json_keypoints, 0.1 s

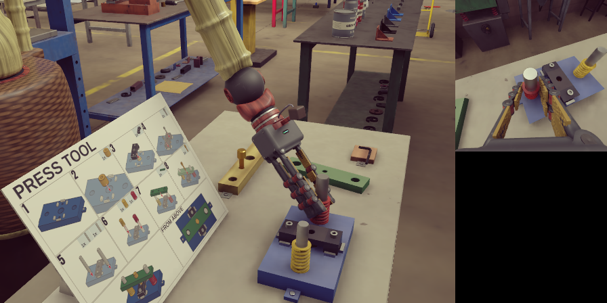R 778 39 73, 65 -29 -70, -40 -92 1, 36. Base. Camera 867 -751 567, -30 85 -44, 94 33 -1
{"arm": {"points": [699.8, 73.5, 157.7, 789.1, 64.9, 73.2, 766.8, 13.1, 73.6]}, "base": [0.0, 0.0, 0.000]}

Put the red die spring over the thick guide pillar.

{"arm": {"points": [701.8, 73.7, 157.6, 793.1, 72.2, 71.8, 764.6, 6.5, 72.6]}}
